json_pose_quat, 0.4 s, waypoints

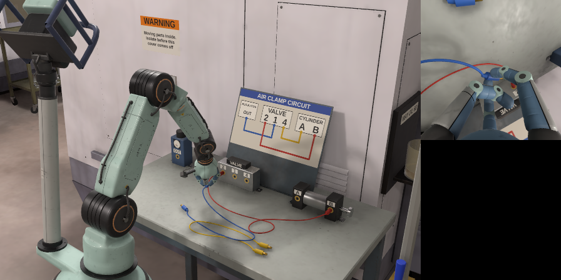R 501 70 79, 35 24 -91, 75 51 42, 19, tips 0 28 101, 12 1 142, -12 1 142. Base. Camera -734 -939 958, 72 57 -40, 62 -78 -1
{"arm": {"position": [0.501, 0.070, 0.079], "rotation": [0.099, 0.457, 0.863, 0.193], "gripper": 0.019, "thumb": [0.000, 0.028, 0.101], "index": [0.012, 0.001, 0.142], "middle": [-0.012, 0.001, 0.142]}, "base": [0.000, 0.000, 0.000]}

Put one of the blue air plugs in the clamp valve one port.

{"arm": {"position": [0.565, 0.073, 0.069], "rotation": [0.140, 0.645, 0.733, 0.164], "gripper": 0.015, "index": [-0.009, -0.002, 0.129], "middle": [0.008, -0.002, 0.129]}}
